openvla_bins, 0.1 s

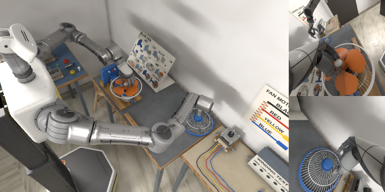R 355 92 1257, -1 63 78, 54 -65 54, 36, tips 13 15 134, 17 86 135, 7 47 80, -11 43 71. L -121 -86 1338, -3 63 77, -78 -50 38, 36, tips 14 -25 134, 25 -77 136, 6 -77 135, -11 -77 132. Base. Camera 1959, 1 -63 -77

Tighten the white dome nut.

128 128 128 128 128 128 88 128 128 128 128 128 128 128 128 128 128 128 128 128 128 128 127 109 105 59 128 128 128 128 129 128 128 131 128 128 128 128 128 128 128
